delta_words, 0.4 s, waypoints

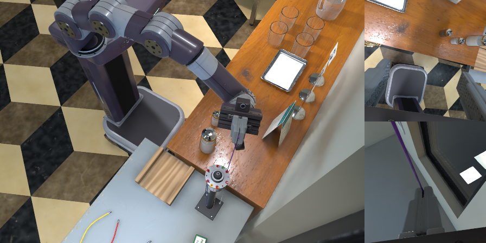R 104 585 262, -19 -64 -74, 97 -1 -24, 0. L 171 727 886, 12 91 -39, -49 -28 -82, 94. Base. Camera 1170, -2 89 45, 100 2 0

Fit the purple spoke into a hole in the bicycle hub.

R right 1 down 128 close 1 L near 1 B500500500
